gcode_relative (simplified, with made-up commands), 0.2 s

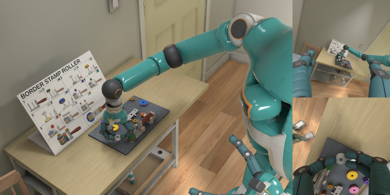R 488 -359 47, 2 0 -100, 88 -47 2, 18, tips 0 -19 129, 12 15 131, -12 16 131. L 389 162 392, 38 -92 -7, -83 -37 43, 126, tips 0 75 145, 12 -74 147, -12 -74 147. Base. Camera 689 583 993, -26 -74 -62, -93 37 -5

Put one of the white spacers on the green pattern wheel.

T1 G91 G1 X-14.4 Y-4.3 Z15.7 A-0.1 B0.3 C-6.9 S3.3
